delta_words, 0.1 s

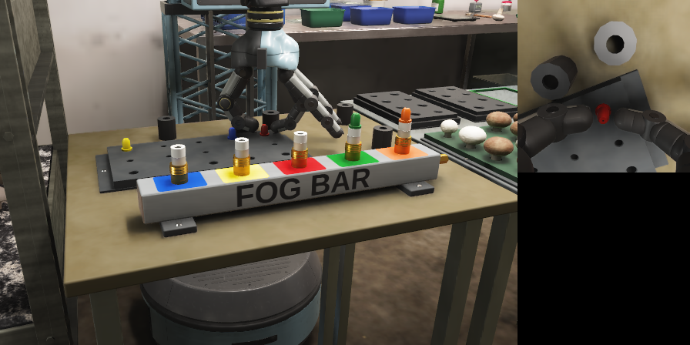R 12 268 829, 1 100 0, 99 -1 -10, 20, tips 0 -23 158, 30 124 157, 0 21 160, -30 125 157. Camera 293, 0 39 92, 100 0 0

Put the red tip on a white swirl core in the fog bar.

R down 4 tipaway 0 close 9t500505500i500500500m500495500r500500500
